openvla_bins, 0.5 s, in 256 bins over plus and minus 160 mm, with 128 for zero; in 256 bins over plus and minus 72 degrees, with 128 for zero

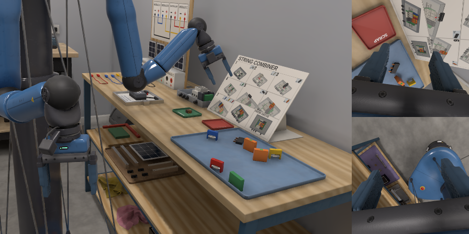R -241 164 767, 1 97 25, -99 4 -10, 94. L 187 -162 1367, 47 85 23, 88 -42 -22, 65. Base. Camera 472, 8 -94 -32

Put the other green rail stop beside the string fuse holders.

128 128 128 128 128 128 255 126 162 23 137 153 124 175 128 128 128
